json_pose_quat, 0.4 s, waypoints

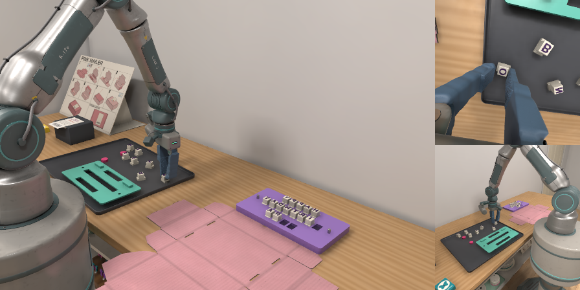R 494 160 789, -1 0 -100, -1 100 0, 25. Base. Camera -66 -869 1371, 55 74 -38, 81 -59 2
{"arm": {"position": [0.494, 0.160, 0.789], "rotation": [0.005, 0.004, -1.000, 0.000], "gripper": 0.025}, "base": [0.000, 0.000, 0.000]}

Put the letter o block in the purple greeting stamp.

{"arm": {"position": [0.493, 0.160, 0.787]}}
